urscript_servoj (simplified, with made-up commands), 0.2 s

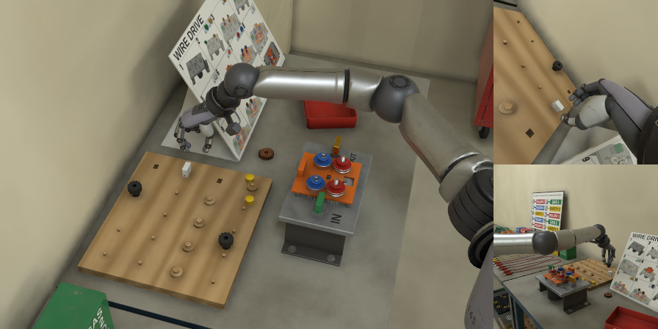R joints 110 79 68 68 -89 -53 6, 524 -534 106, 0 1 -100, 96 -29 -1, 26, tips 13 20 105, 20 59 106, 5 59 105, -8 34 55. Torso joints 693. Base. Camera 553 514 1075, -9 -71 -70, -99 12 1
servoj([1.9234, 1.3813, 1.1897, 1.1819, -1.5498, -0.9238, 0.0993])
rq_move(173)
set_thumb([0.013, 0.020, 0.105])
set_index([0.020, 0.059, 0.106])
set_middle([0.005, 0.059, 0.105])
set_ring([-0.008, 0.034, 0.055])
set_torso([0.693])
set_base([0.000, 0.000, 0.0000])

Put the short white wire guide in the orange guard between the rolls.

servoj([1.8428, 1.2697, 1.1389, 1.0576, -1.5580, -0.8264, 0.2381])
rq_move(172)
set_thumb([0.013, 0.020, 0.104])
set_index([0.020, 0.058, 0.106])
set_base([0.000, 0.000, -0.0002])
